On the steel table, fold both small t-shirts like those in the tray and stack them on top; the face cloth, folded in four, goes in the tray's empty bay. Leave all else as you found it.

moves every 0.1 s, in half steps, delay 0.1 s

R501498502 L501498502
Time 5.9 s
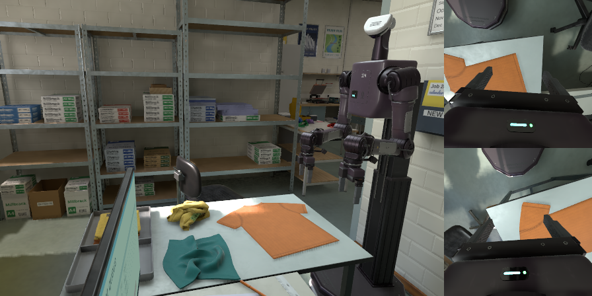C514 R613632610500600500506500400110e682577669 L628617515500600500506500400110e703576563

R503498508 L501498508 B501501501
R506500517500502500500 L500498517500502500500 B502504505
R510500526500504500500 L497500522500504500500 B504506509
R508498527500504500500 L496500523500504500500 B504507510
R506500521 L496498518 B504506508
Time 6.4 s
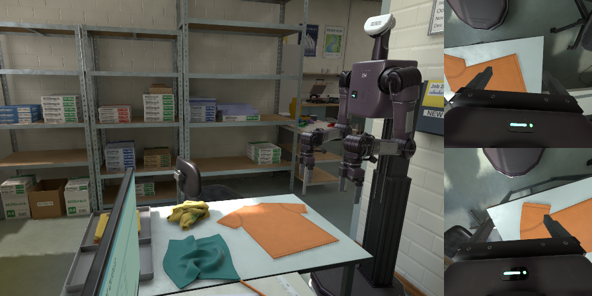C514 R613632610500600500506500400110e682577669 L628617516500600500506500400110e704576562

R505500513500502500500 L500498513500502500500 B502504504
hold
hold
hold
L501498502
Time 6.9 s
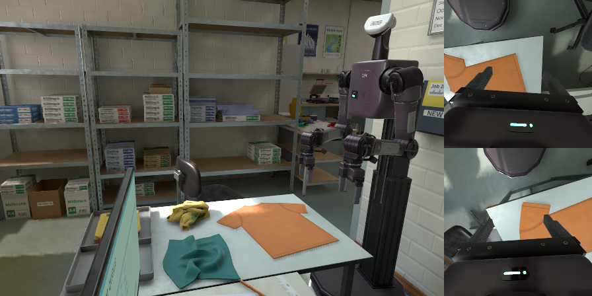C514 R613632610500600500505500400110e682577668 L628617516500600500505500400110e705576560

hold
hold
hold
hold
hold
hold
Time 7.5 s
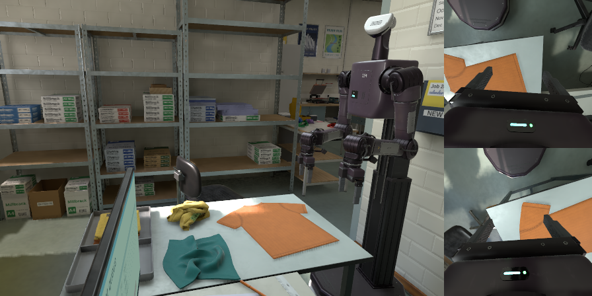C514 R613632610500600500505500400110e682577668 L627617515500600500506500400110e705576560

hold
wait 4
R502498506 B500501501
R504498511500502500500 B501502503
R505500515 B502503505
R507500519500502500500 B503505507
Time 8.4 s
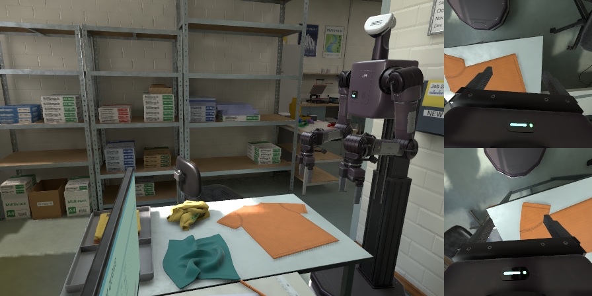C514 R613632610500600500505500400110e682577668 L628617515500600500506500400110e705576559

R507500525500504500500 B504506508
R508498529500504500500 B505507509
R510498533500504500500 B505508511
R511500536500506500500 B505509513
R512500540500506500500 B506510514
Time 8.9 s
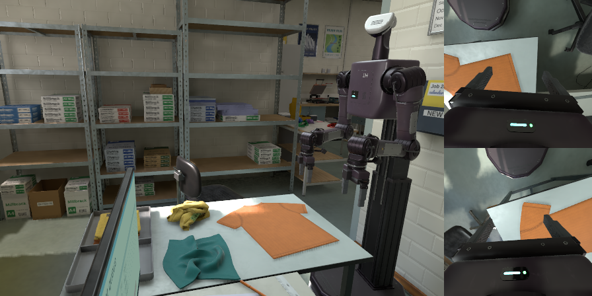C514 R613632611501600500505500400110e683577667 L629617509501600500509500400110e705576556

R513498542500506500500 B507511515
R512498545500506500500 B507512516
R511500549500506500500 B507513517
R515500552501508502500 B508513518
R517500551501508502500 B508513519
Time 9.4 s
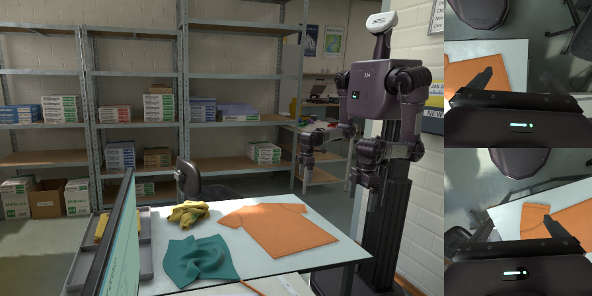C514 R613632611501600500505500400110e686574664 L633617497500600500516500401110e706576548

R515500554500508500500 B508514519
R516500556500508500500 B508514519
R515498552500508500500 B508514519
R515498552502508499500 B508514519
R515500554502508499500 B509514519
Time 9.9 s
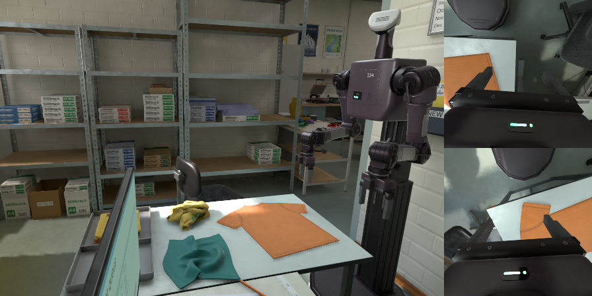C514 R613632610500600499505499400110e689571659 L638617485500600500522500403110e706576541

R515500552500506500500 B508513519
R514500550500506500500 B508513518
R513500548500506500500 B507512517
R513500546500506500500 B507512516
R512500545501506502500 B507511515
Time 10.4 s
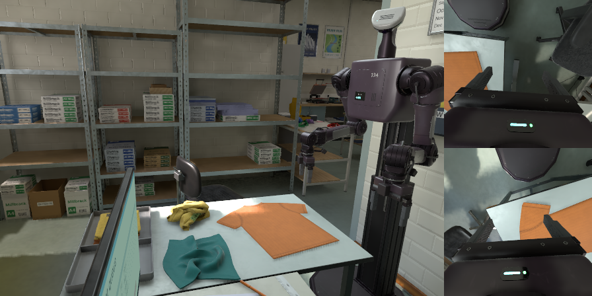C514 R613632610501600500506500400110e694567650 L643617472500600500529500404110e708576534

R511498541501506502500 B506510514
R509500535500506500500 B505509512
R508500533500506500500 B505508511
R508498529 B504507510
R506498523502502499500 B503506508
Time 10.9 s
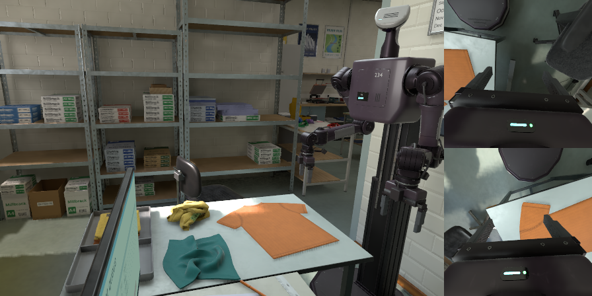C514 R613632610500600500505500400110e697563639 L648617464500600500534500406110e709576528

R507500519502502499500 B503504506
R505500515500502500500 B503503505
R502500510
R500500506
R501500504
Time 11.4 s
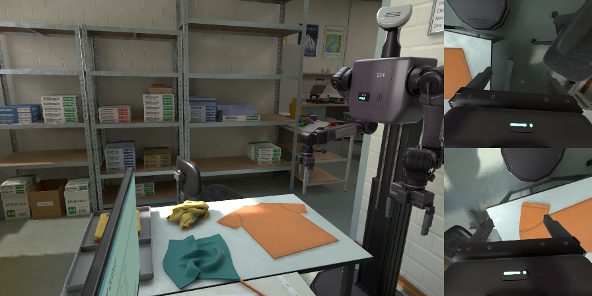C514 R613632610500600500506500400110e698562634 L650617460500600500536500407110e710576526

hold
hold
hold
hold
L501500502
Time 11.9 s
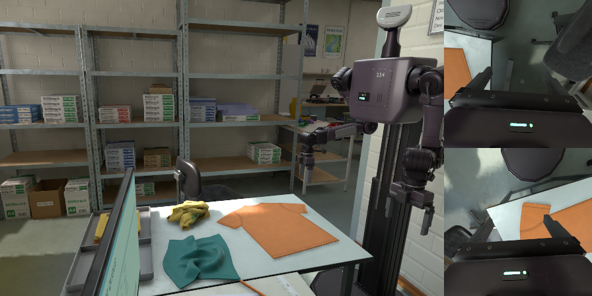C514 R613632610500600500506500400110e698562635 L650617460500600500536500407110e710576526

L497502510500502500500
L490508520502508499500
L484516531505514496500
L476524545507518495500
L472530557507520495500
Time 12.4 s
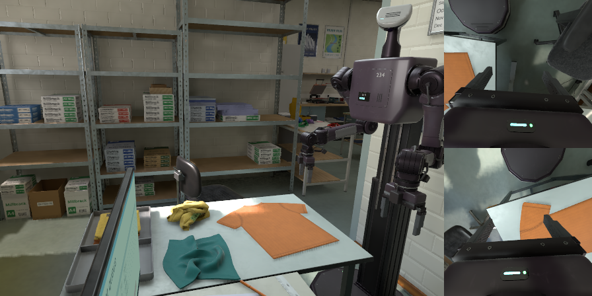C514 R613632610500600500506500400110e698562635 L647620466503600503529502404110e710576526

L469538573507522495500
L465546585508518497500
L461550586504500501500
L461544574499476503500
L464534553496456506500
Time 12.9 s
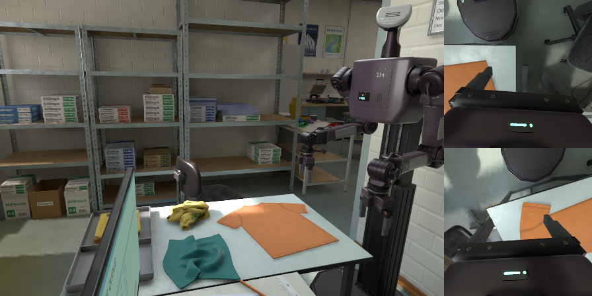C514 R613632610500600500506500400110e698562635 L637632487506600507521506402110e712575528

L467526538496446506500
L468520535498444505500
L470518534499442503500
L471518538500440500500e494502500
L474516541499440498500
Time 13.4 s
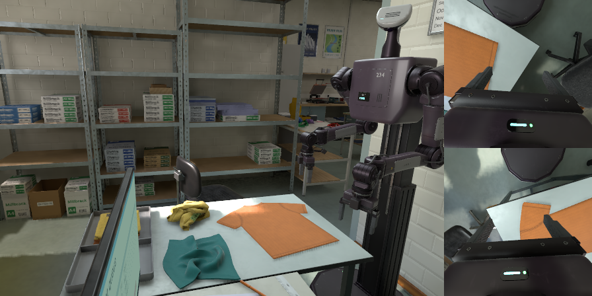C514 R613632610500600500506500400110e698562635 L628639498500600505567504426110e711575527

L479514542499442498500
L479514542499442498500
L482516538499442498500e490500495
L484514538499446498500e492500496
L487514535499448498500e492502495
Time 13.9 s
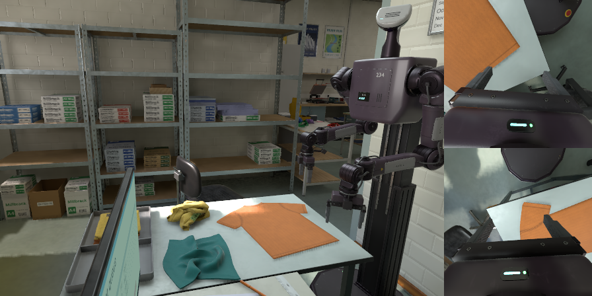C514 R613632610500600500506500400110e698562635 L621644510500600504598501478110e708576525

L490514531497450499500e492502495
L493512528497454499500e492502496
L493510528497458499500e493500498
L494510524498462501500e493500498
L497508520498466501500e495500498
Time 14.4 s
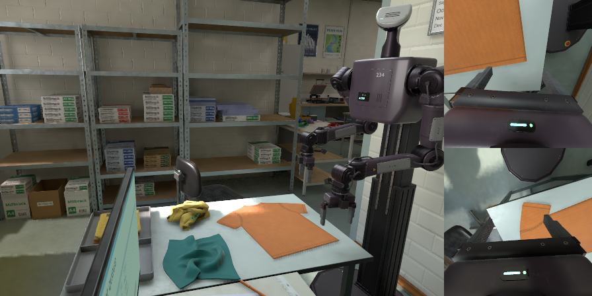C514 R613632610500600500506500400110e698562635 L619648518500600501598500521110e706576524

L500506517500472500500e497502497
L500506513500480500500
L501504508498484501500
L500502506498490501500
L501500502500496500500
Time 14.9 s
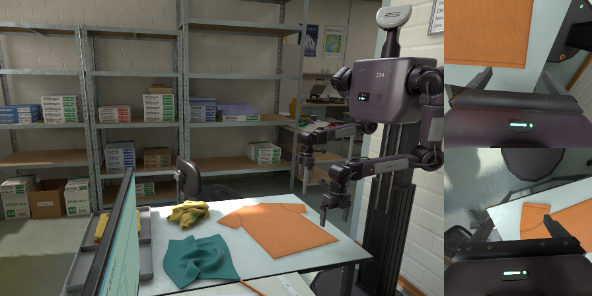C514 R613632610500600500506500400110e698562635 L618649521500600500592500540110e706576523

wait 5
L503498501
hold
hold
R502502499500502500460 L502500499500500500460
R501504497500506500460 L502502499500500500460
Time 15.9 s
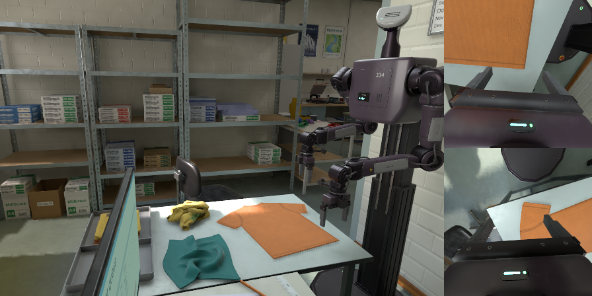C514 R613633610501600500505500400110e698562635 L618649521500600500592500540110e706576524

R501508496500510500460 L502504499500500500460
R501512496500516500500 L502504499
R499518492500522500500 L503506501
R498522490501526502460 L503508501500500500460
R498524490501532502460 L503510501500500500460
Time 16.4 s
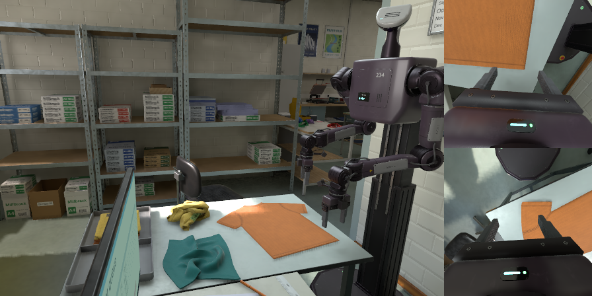C514 R612636609501600500490500400079e697563635 L619651521500600500592500540082e705576524

R498526488500534500469 L500512500500500500466
R497528486500534500500 L502512499
R497528486500534500500 L502510499
R498528488498534501500 L503512501
R500528487498534501500 L502512499
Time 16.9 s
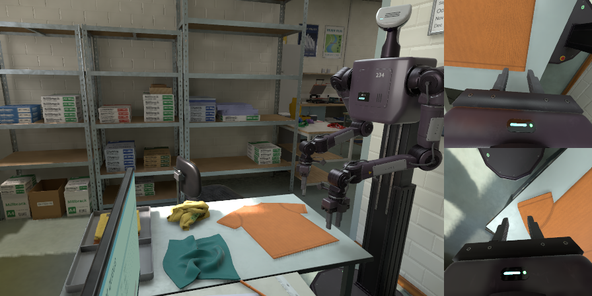C514 R611645605501600500455500410040e693566633 L619655521500600500592499540040e704576526

R498528488501534502500 L502510499
R495526487501534502500 L503510501
R497528486500534500500 L501510502
R498528488500536500500 L500512500
R498528488500536500500e489506481 L502512499
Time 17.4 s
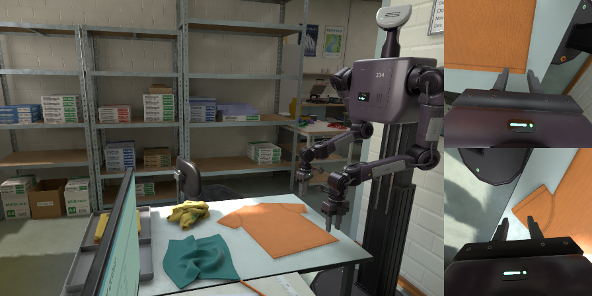C514 R610653602500600500431500428040e690568628 L618658521500600500592500540040e703576527

R498526488500534500500e487506488 L502510499
R498526490500530500500e488506490 L502510499
R498524490501528502500e488506490 L503510501
R499518492501524502500e491506493 L503508501
R499514492500518500500e494504494 L503506501
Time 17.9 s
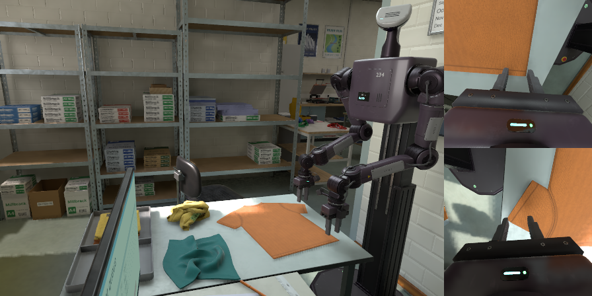C514 R608660599500600500411500454040e687570624 L618661521500600500592500540040e702576528

R499508496500512500500e493504498
R499504498500508500500e496502501 L500500500
Re499500503
hold
L503500501
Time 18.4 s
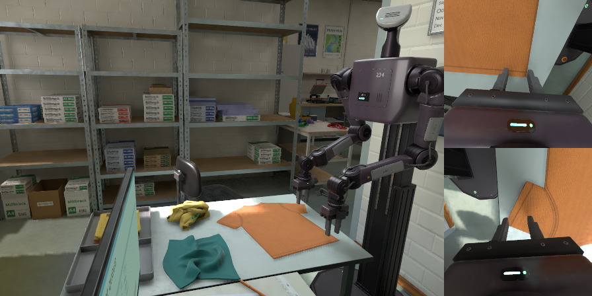C514 R608662598500600500408500460040e685570624 L618662521500600500592500540040e702576528

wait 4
R503498501
hold
hold
hold
L502498499
R502498499 Le504506492
hold
R503498501e505514507 Le505516496
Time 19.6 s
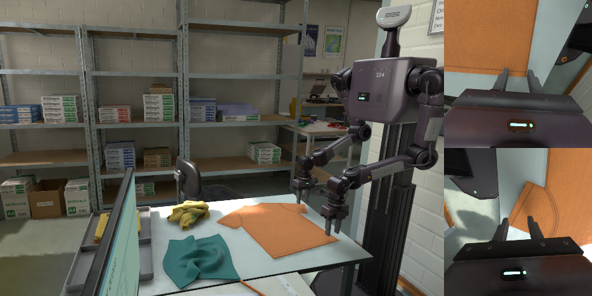C514 R608662598500600500408500460040e686570624 L618662521500600500592500540040e702577527

Re506520511 Le507524495
Re505524513 Le508528493
Re503526514 L500496500e507528491
R502498499e504528518 Le507532489
Re503532520 Le509536488
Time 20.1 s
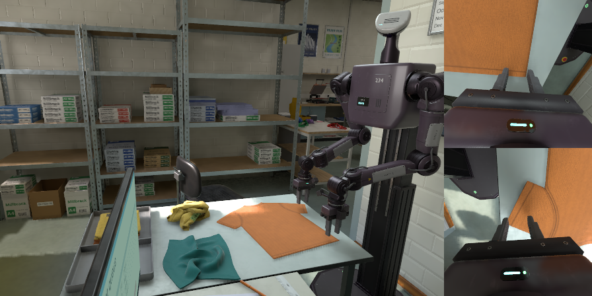C514 R608662598500600500408500460040e687577628 L618662521500600500592500540040e705585525

Re500536523 L502498499e508538487
Re498538524 Le505540485
Re497538527 Le505540483
Re495538527 Le505540483
Re494538525 Le503538484
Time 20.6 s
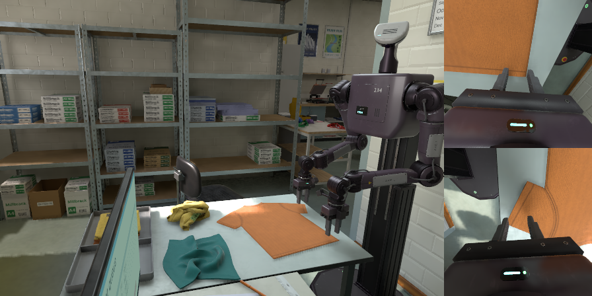C514 R608661598500600500408500460040e687588635 L618662521500600500592500540040e707595520

Re492536524 Le500538483
Re490538525 Le498538484
Re490538525 Le498540482
Re488538526 Le498540482
Re485538524 L503500501e498540482
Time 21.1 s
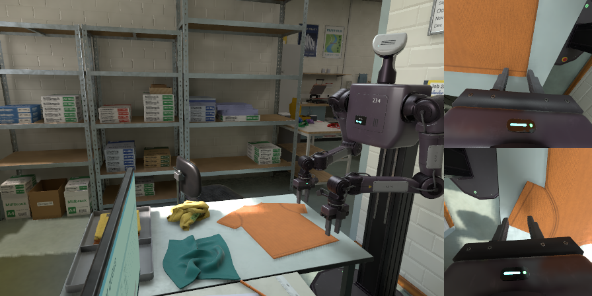C514 R608661598500600500408500460040e685596641 L618661521500600500592500540040e707604516

Re485540523 Le498540482
R500500500e486534520 Le496534484
Re486526516 Le495526487
R502500499e491520510 Le495520491
Re494516506 L502502499
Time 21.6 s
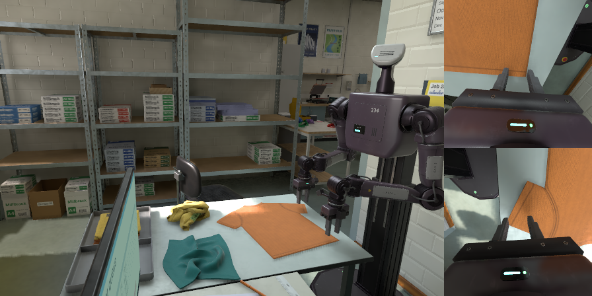C514 R608661598500600500408500460040e681605647 L618661521500600500592500540040e706614512

hold
Re496504501
hold
hold
hold
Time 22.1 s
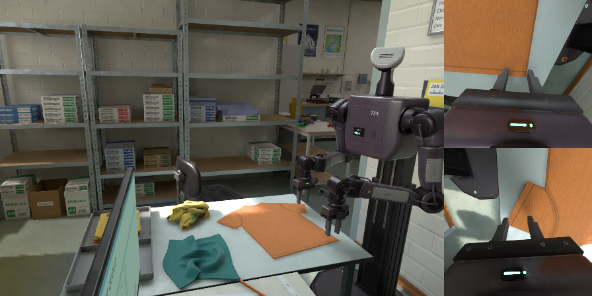C514 R608662598500600500408500460040e680607649 L618662521500600500592500540040e706616511

R503504501 L503502503
R505508502 L505506502
R508512504498500501500 L508512504
R508516504 L508516504
R507518502 L506516504
R503516501 L504514501
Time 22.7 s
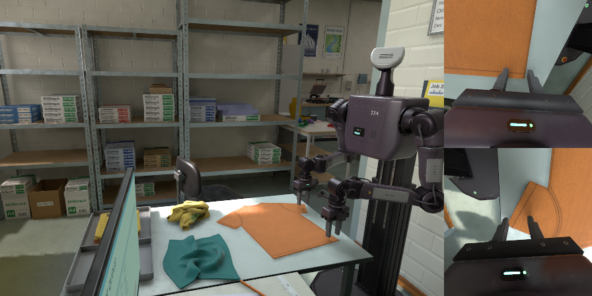C514 R609665598500600499408500460040e684607646 L620665522500600500592500540040e707616512

R502514499 L502512499
R502510499 L500510500
R502508499 L501508502
R503506501 L503504501
hold
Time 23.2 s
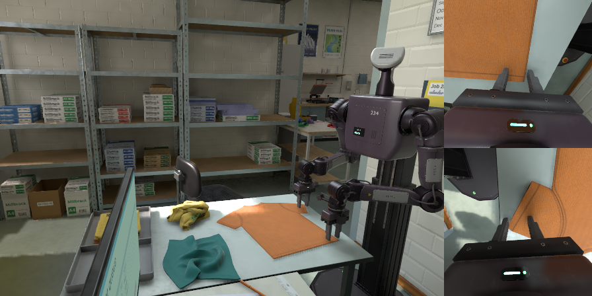C514 R609668598500600499408500460040e685607645 L620667522500600500592500540040e708616513

L502504499
L502504499500500500500
hold
R503504501500500500497 L502502499500500500497
hold
hold
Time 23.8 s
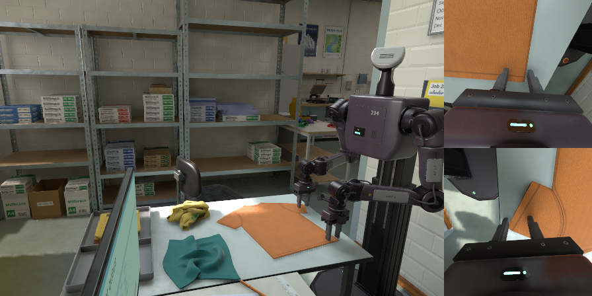C514 R609668598500600500408500460040e685607645 L620668522499600500592501540040e708616513

R503504501500500500497 L503502501500500500497
hold
R502504499500500500497 L503502501499500498497
hold
R503506501500500500497 L503502501500500500497
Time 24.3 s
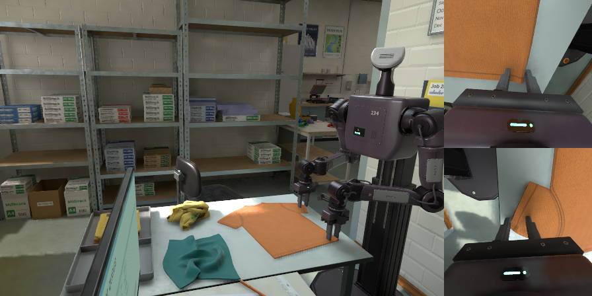C514 R609668598500600500408500460032e684607645 L620668522499600500592501540032e708616513

hold
R503504501500500500497 L504502501502500499497
hold
R503506501500500500497 L503502501499500498497
hold
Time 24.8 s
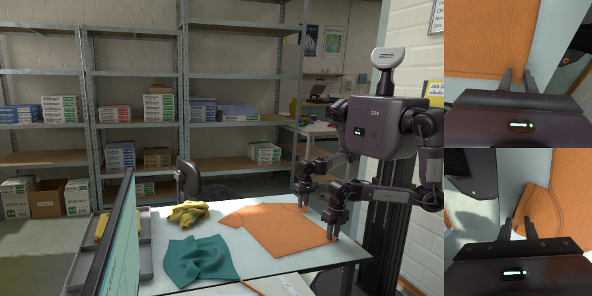C514 R609668598500600500408500460024e684607645 L620668522499600500592501540023e708616513

R503504501500500500497 L502502499500500500497
hold
R503506501500500500497 L503502501500500500497
hold
R503504501500500500497 L504502501499500498497
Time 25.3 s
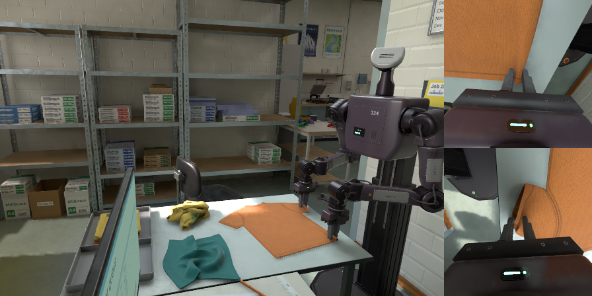C514 R609668598499600500408499460019e684607645 L620668522499600500592501540018e708616513

hold
R503506501500500500497 L503502501500500500497
hold
R503504501500500500497 L503502501502500499497
hold
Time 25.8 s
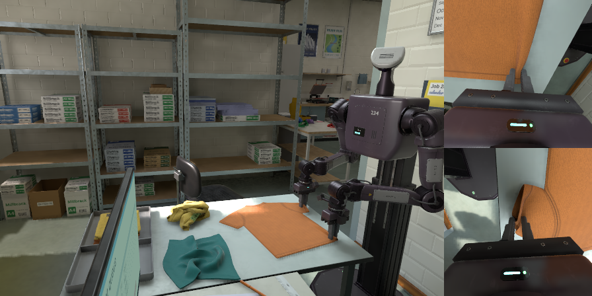C514 R609668598499600500408499460011e684607645 L620668522499600500592501540009e708616513

R503506501500500500497 L503504501499500498497
hold
R503504501499500498497
hold
hold
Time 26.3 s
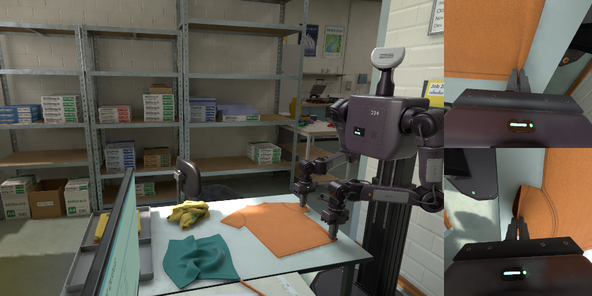C514 R609668598500600499408499460004e685607644 L620668522500600500592500540004e708616513

hold
hold
R502502499500500500497 L502502499500500500497
R500498500 L502500499
R497490499 L502498499
R495480498500500500504 L500494500500500500504
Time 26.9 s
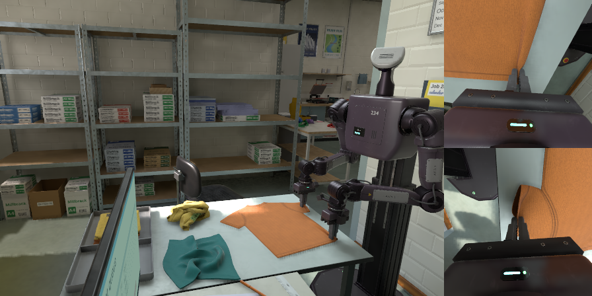C514 R609667598500600499408499460003e685607645 L620667522500600500592500540004e708616513

R492472495 L499490498500500500504
R487466494 L497488497
R482460492 L495486498
R474456488 L492484496
R467454484 L492484496
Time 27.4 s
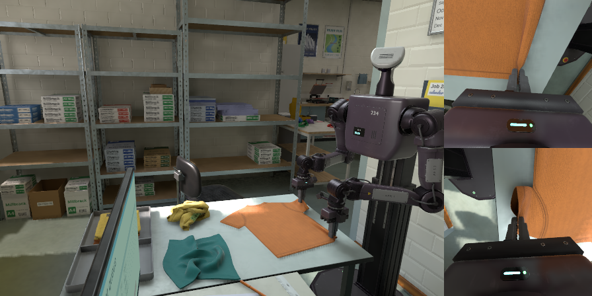C514 R606659597500600499408499460003e678608647 L619665521500600500592500540004e706616512

R463454481 L490484495
R459456481 L487486494503500497500
R456462480 L487486492504500492500
R453470477 L487488492503500490500
R451474475 L487490492505500490500
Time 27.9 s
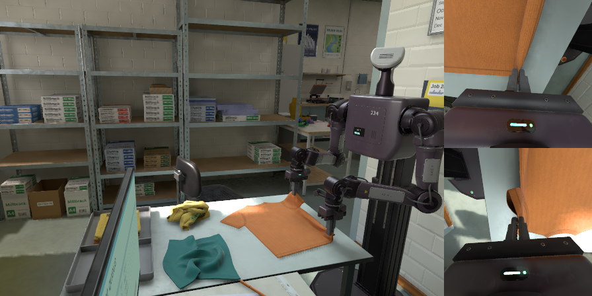C514 R593647591500600499408500460003e660614642 L615661519504600501592496540004e699616512

R449480476 L485492493505500490500
R447488477 L485494493505500490500
R446496475501500497500 L485496493505500490500
R448502474504500494500 L487498492505500490500
R449508476505500492500 L487500492504500492500
